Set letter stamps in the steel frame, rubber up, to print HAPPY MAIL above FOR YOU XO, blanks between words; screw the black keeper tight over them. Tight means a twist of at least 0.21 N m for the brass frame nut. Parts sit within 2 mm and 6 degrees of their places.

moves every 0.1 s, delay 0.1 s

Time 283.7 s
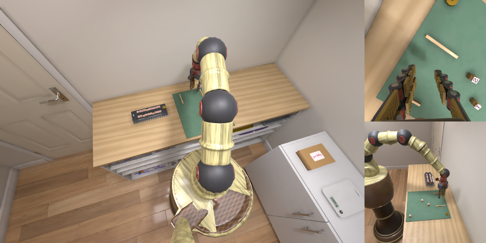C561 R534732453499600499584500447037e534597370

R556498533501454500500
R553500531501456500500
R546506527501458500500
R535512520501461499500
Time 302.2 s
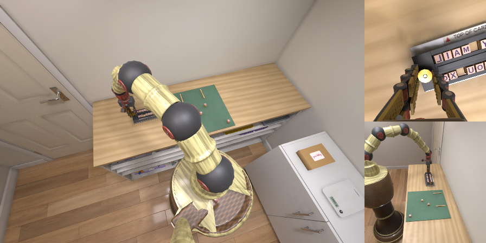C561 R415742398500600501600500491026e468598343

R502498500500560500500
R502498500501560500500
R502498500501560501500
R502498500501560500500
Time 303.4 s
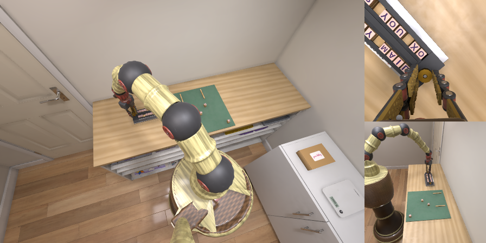C561 R415742398500600500460500408030e468598343

hold
hold
R502498500500488500500
R502498500500466500500
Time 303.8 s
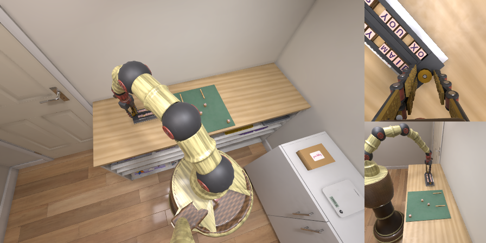C561 R415742398500600501460501408034e468599343

R502498500499448500500
R502498500499440500500
R502498500500440500500
R502498499500440500500
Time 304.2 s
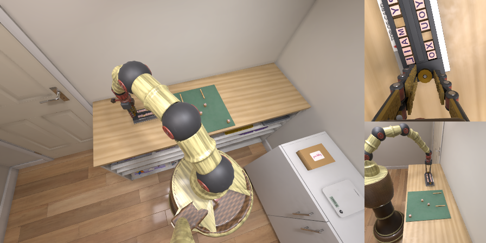C561 R415742398501600500519500402034e468599343

R501498499500440500500
R501498500499440500500
R501498500499440500500
R502498501500440500500
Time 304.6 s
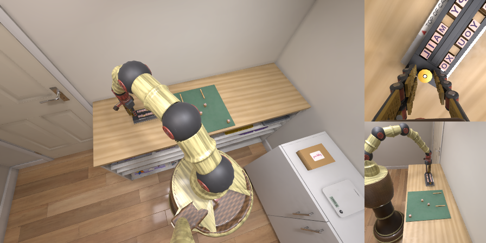C561 R415742398500600501586500448034e468598343

R502498500500440500500
R502498500500440500500
R501498500500440500500
R501498500500440500500
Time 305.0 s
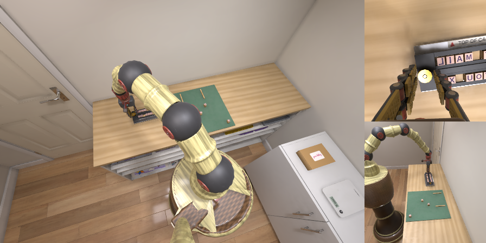C561 R415742398500600501596500528034e468598343

R501498499500440500500
R501498500500440500500
R502498500500440500500
R502498500500440500500
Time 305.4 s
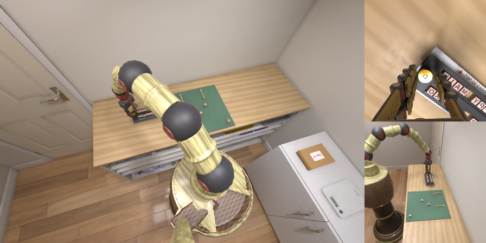C561 R415742398499600501544499590034e468598343

R501498499500440500500
R501498499500440500500
R501498499500440499500
R501498500500440499500
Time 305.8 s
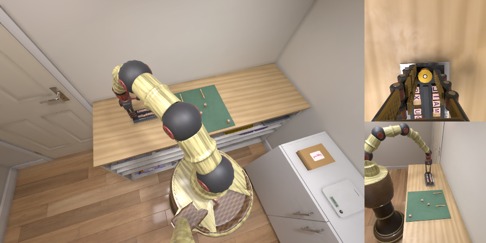C561 R415742398499600501463499593034e468598343

R501498500500440500500
R502498500499440500500
R502498499499440500500
R501498499500440500500
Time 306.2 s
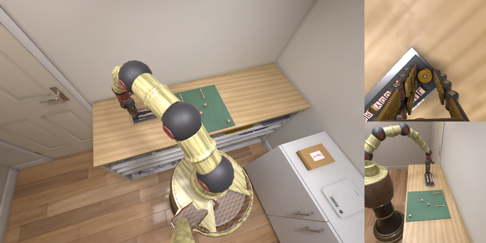C561 R415742398500600500406500535034e468598344

R501498499500452500500
R502498499500474500500
hold
hold
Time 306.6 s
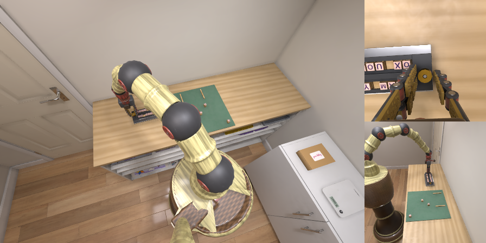C561 R415742398500600500404500472034e468598343

hold
R501498500500501500489
hold
hold
hold
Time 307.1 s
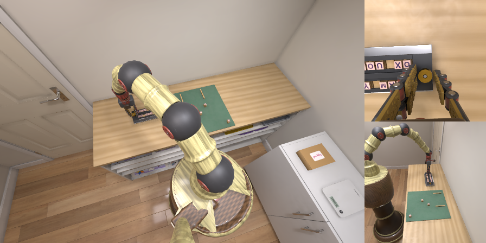C561 R415742398500600500404500472034e468598343

hold
hold
hold
hold
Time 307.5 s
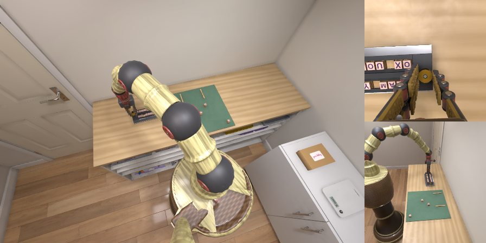C561 R415742398500600500404500472026e468598343

R501498500500503501500
R501498500500523501500
R501498500500544501500
R501498500500557500500
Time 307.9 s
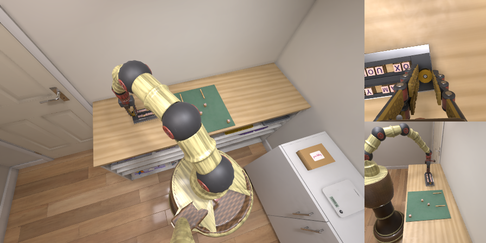C561 R415742398500600500400500491026e468598344

R501498500500560500500
R501498500501560500500
R501498500501560500500
R501498500501560501500
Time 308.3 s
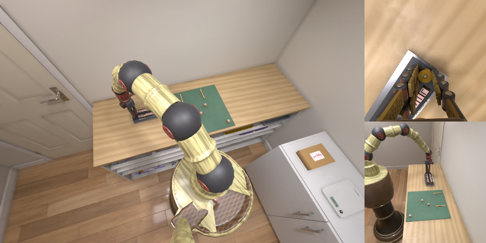C561 R415742398500600500426500567026e468598344

R501498500500560501500
R501498500500560501500
R501498500500560500500
R501498500501560500500
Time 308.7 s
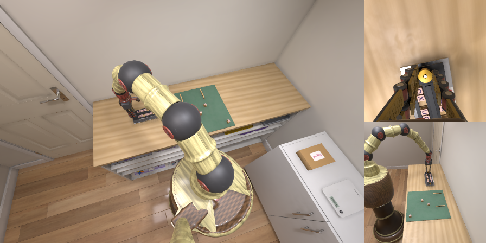C561 R415742398500600501499499600026e468598343

R502498500501560501500
R502498500501561501500
R502498500500561501500
R502498500500560500500
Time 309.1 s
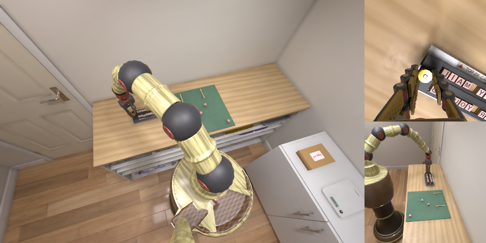C561 R415742398500600501574499567026e468598343

R502498500500560500500
R501498500500560500500
R501498500500560501500
R501498499501560501500
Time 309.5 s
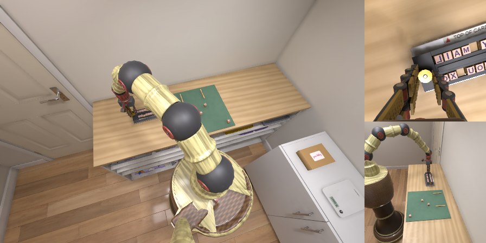C561 R415742398500600500600500491026e468598343

R501498499501560500500
R501498499501560500500
R501498500500560501500
R501498500500560501500
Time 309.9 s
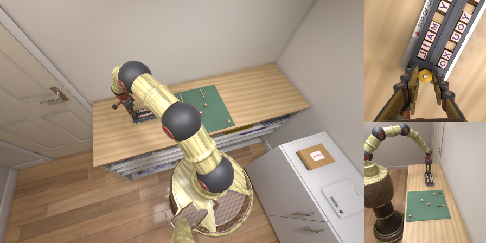C561 R415742398501600501560500420026e467598343

R501498500500560501500
R501498499500560500500
R501498499501557500510
R501498499501537500508
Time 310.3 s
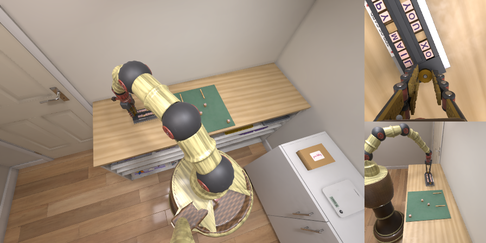C561 R415742398500600500482500402026e468599343

R501498500500515500500
hold
R501498500500500500500
hold
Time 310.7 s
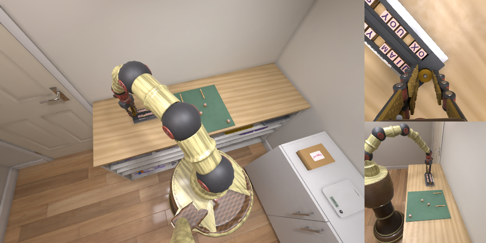C561 R415742398500600500460500408029e468599343

hold
hold
R502499499500496501500
R502499499500477501500
R502498499500456500500
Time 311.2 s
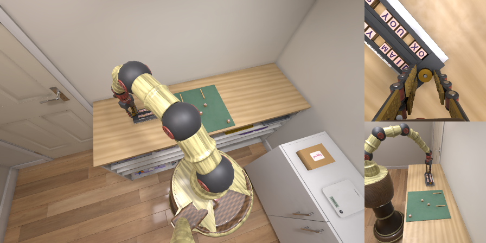C561 R415742398500600500461500408034e468599343

R501497500500443500500
R501497500500440500500
R502498500500440500500
R502498500500440500500
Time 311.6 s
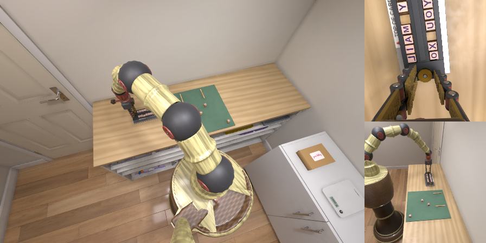C561 R415742398500600501529501404034e468598343

R502498500500440500500
R501498500500440500500
R501498500500440500500
R501498500500440499500
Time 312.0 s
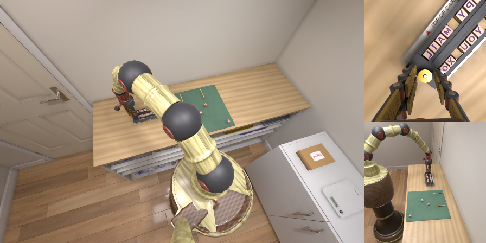C561 R415742398500600501590501457034e468598343

R502498500500440499500
R502498500499440500500
R502498500499440500500
R501498500500440500500
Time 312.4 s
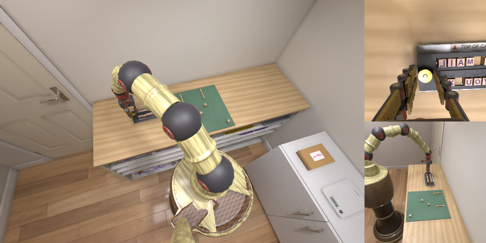C561 R415742398500600501592500538034e468598343

R501498499500440500500
R501498499500440500500
R501498500500440500500
R501498500500440500500
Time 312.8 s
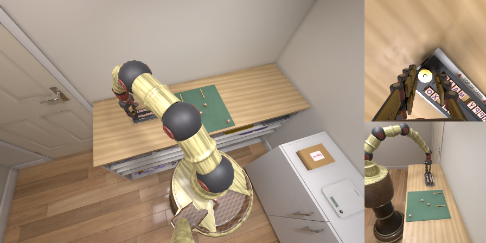C561 R415742398500600501534499594034e468598343

R501498500500440500500
R501498500500440500500
R502499499500440500500
R502498499500440500500
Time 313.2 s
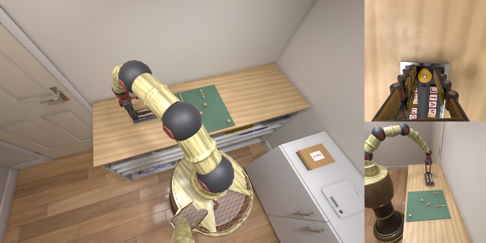C561 R415742398499600501453499588034e468598343

R502498499500440500500
R501498500500440500500
R501498500500440500500
R501498500500444500500
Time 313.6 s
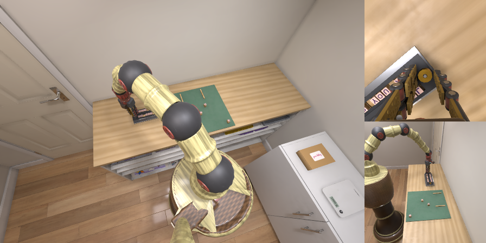C561 R415742398499600500403499525034e468598343

R501498499500463500500
R502498499500484500500
hold
hold
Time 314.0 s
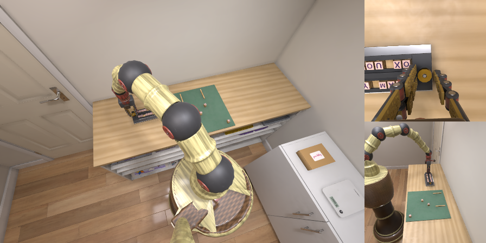C561 R415742398500600500404500472034e468598343

hold
R501498500500501500489
hold
R501498499500500500500
hold
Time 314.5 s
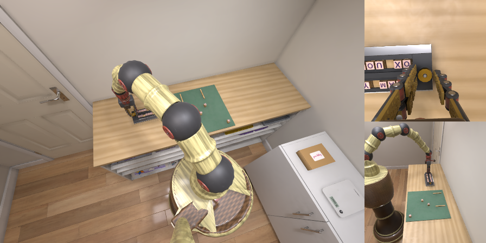C561 R415741398500600500404500472034e468598343

hold
R501498500
R501498500500512500500
R501498500500535500500
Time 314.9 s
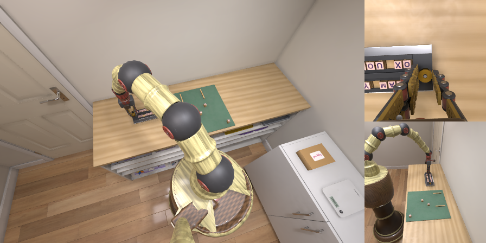C561 R415742398500600500404500472026e468598343

R501499500500553501500
R501499500500559501500
R501499500500560501500
R501498500500560500500
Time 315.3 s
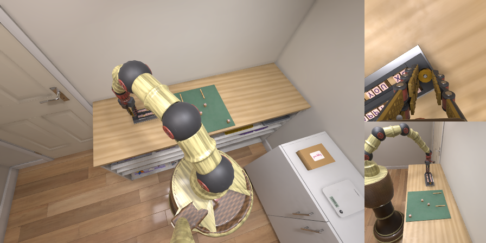C561 R415742398500600500405500532026e468598344

R501498500501560500500
R501498500501560500500
R501498500500560501500
R501498500500560501500
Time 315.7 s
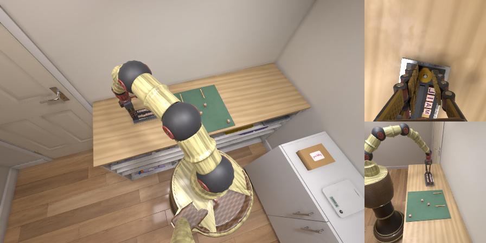C561 R415742398500600501459499591026e468598343

R501499500501560501500
R501499500501560500500
R502499500501560500500
R502498500500560501500
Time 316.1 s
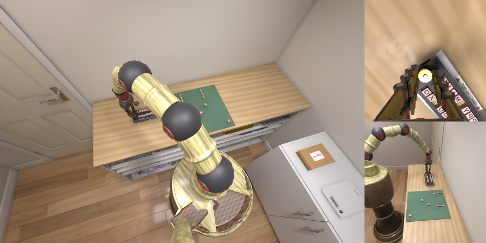C561 R415742398500600501540499592026e467598343

R502498500500560501500
R502498500500560501500
R502498500500560500500
R502498499501560500500
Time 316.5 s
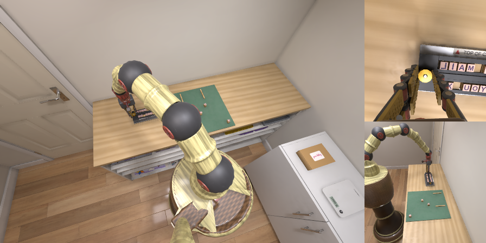C561 R415742398500600501595500532026e468598343

R501498499501561500500
R501498499501560500500
R502498499500560501500
R502498499500560501500
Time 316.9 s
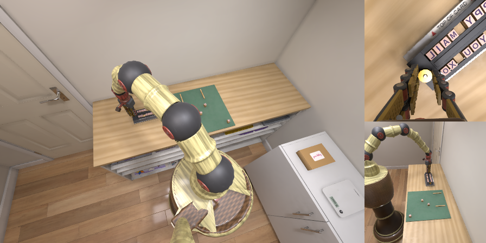C561 R415742398501600501587500451026e468598343

R501498499500560501500
R501498499501560500500
R501498499501560500500
R501498499500560500500
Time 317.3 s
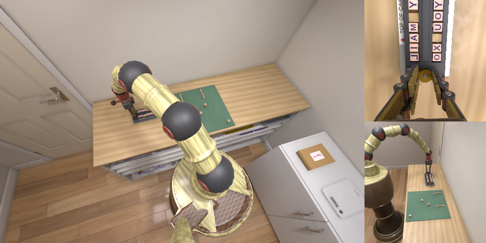C561 R415742398500600500523500403026e468598343

R501498500500548501510
R501498500500526500508
hold
hold
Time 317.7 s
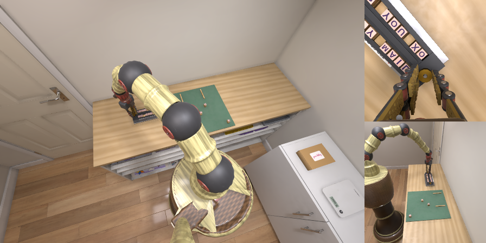C561 R415742398500600500460500408026e468599343

hold
R502499499
R502499499500489501500
R502498499500468501500
